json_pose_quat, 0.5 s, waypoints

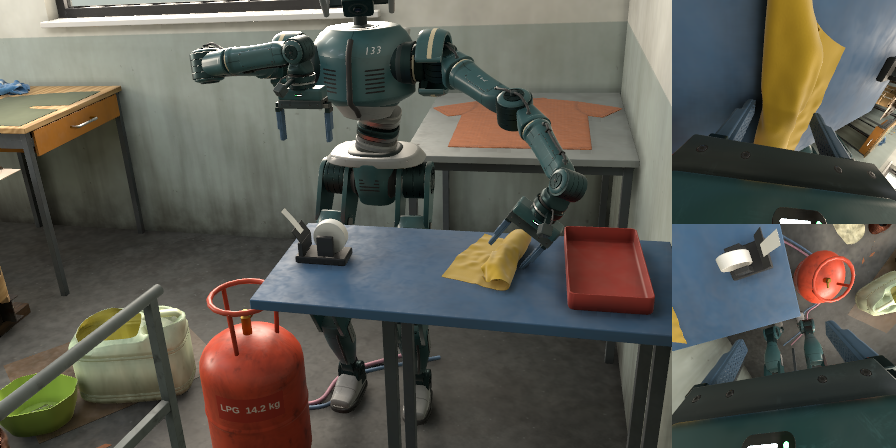R 415 -31 267, 0 0 -100, 0 -100 0, 110. L 494 472 38, -7 -56 -83, -10 -82 56, 77. Base. Camera 1978 623 769, -86 -33 -40, -33 94 -7
{"right": {"position": [0.415, -0.031, 0.267], "rotation": [0.000, -1.000, 0.000, 0.000], "gripper": 0.110}, "left": {"position": [0.494, 0.472, 0.038], "rotation": [0.295, 0.954, -0.059, -0.018], "gripper": 0.077}, "base": [0.000, 0.000, 0.000]}

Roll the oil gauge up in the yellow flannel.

{"left": {"position": [0.494, 0.467, 0.027], "rotation": [0.292, 0.954, -0.058, -0.016], "gripper": 0.034}}
